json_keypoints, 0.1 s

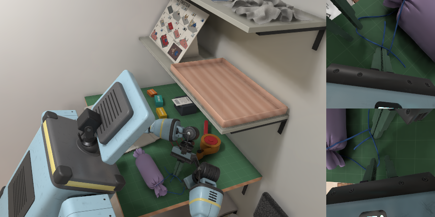R 546 -85 855, -9 52 -85, 98 18 0, 22. L 537 -7 842, -47 -33 -82, -56 83 -1, 2. Base. Camera 25 -762 1861, 39 72 -58, 90 -43 7
{"right": {"points": [556.9, -147.4, 956.9, 525.6, -89.2, 854.5, 566.8, -81.8, 854.7]}, "left": {"points": [593.6, 32.9, 939.9, 530.9, 2.3, 841.6, 543.3, -15.9, 841.8]}, "base": [0.0, 0.0, 0.000]}

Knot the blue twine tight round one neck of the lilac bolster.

{"right": {"points": [532.6, -150.8, 987.9, 510.9, -91.5, 883.7, 552.7, -91.2, 883.6]}, "left": {"points": [602.1, 38.4, 932.4, 532.3, 2.1, 841.2, 543.6, -14.4, 841.3]}, "base": [-0.2, 0.1, 0.000]}
